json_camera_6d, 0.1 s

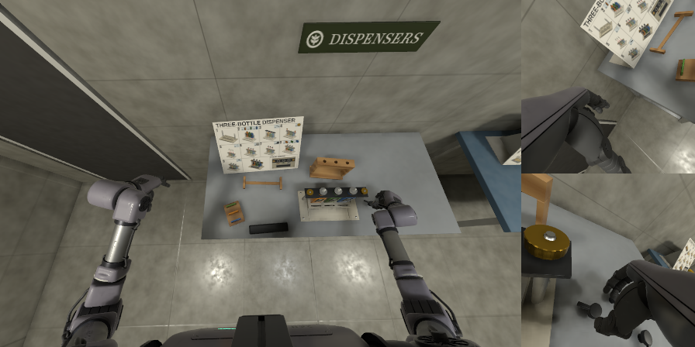R 575 141 860, 0 36 93, 59 -75 29, 42, tips 15 18 124, 23 76 125, 5 75 125, -11 40 66, -27 38 59. L -411 90 691, -22 56 80, -24 77 -60, 96, tips 15 12 123, 26 -105 124, 5 -106 125, -16 -106 122, -40 -102 103. Base. Camera 917, 0 -36 -93
{"right": {"position": [0.575, 0.141, 0.860], "rotation": [-0.806, -0.552, 0.212, 0.591, -0.752, 0.292], "gripper": 0.042, "thumb": [0.015, 0.018, 0.124], "index": [0.023, 0.076, 0.125], "middle": [0.005, 0.075, 0.125], "ring": [-0.011, 0.040, 0.066], "little": [-0.027, 0.038, 0.059]}, "left": {"position": [-0.411, 0.090, 0.691], "rotation": [0.947, 0.318, 0.035, -0.236, 0.767, -0.597], "gripper": 0.096, "thumb": [0.015, 0.012, 0.123], "index": [0.026, -0.105, 0.124], "middle": [0.005, -0.106, 0.125], "ring": [-0.016, -0.106, 0.122], "little": [-0.040, -0.102, 0.103]}, "base": [0.000, 0.000, 0.000]}

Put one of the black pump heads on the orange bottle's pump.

{"right": {"position": [0.575, 0.143, 0.864], "rotation": [-0.807, -0.550, 0.216, 0.590, -0.753, 0.289], "gripper": 0.042, "thumb": [0.014, 0.018, 0.125], "index": [0.024, 0.076, 0.126], "middle": [0.005, 0.075, 0.125], "ring": [-0.011, 0.040, 0.066], "little": [-0.027, 0.038, 0.059]}, "left": {"position": [-0.410, 0.090, 0.691], "rotation": [0.948, 0.318, 0.034, -0.236, 0.767, -0.597], "gripper": 0.096, "thumb": [0.015, 0.012, 0.123], "index": [0.026, -0.105, 0.124], "middle": [0.005, -0.106, 0.125], "ring": [-0.016, -0.106, 0.122], "little": [-0.040, -0.102, 0.103]}, "base": [0.000, 0.000, 0.000]}
